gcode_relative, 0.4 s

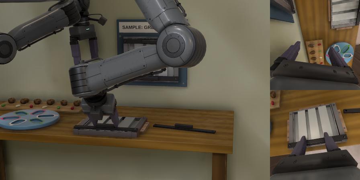R 205 -167 44, 66 0 -75, 0 -100 0, 58. L 463 -22 200, -1 -11 -99, -95 31 -3, 94. Camera -1105 -565 460, 95 22 -23, 22 -98 -2

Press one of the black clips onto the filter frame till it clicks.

T1 G91 G1 X1.7 Y-0.2 Z-10.4 A0.0 B0.0 C0.0 S50.3
